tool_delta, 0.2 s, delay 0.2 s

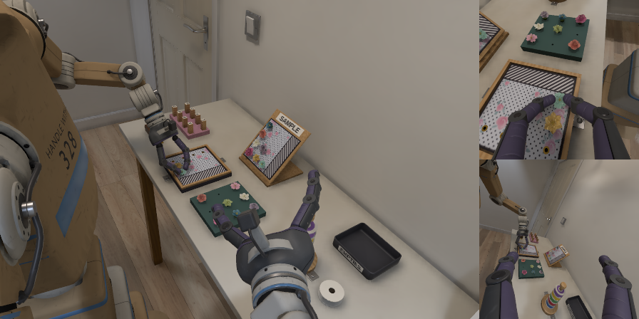R 54 345 377, -3 7 100, 90 -43 6, 126, tips 0 -74 146, 0 74 147. L -144 679 852, 49 77 -42, -66 1 -75, 11, tips 0 14 145, 0 -13 146. Base. Camera 718, 3 60 80, 100 -5 0

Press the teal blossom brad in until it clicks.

R500500500500500500500 L504501496500500501496t500499500i500502499 B500500500
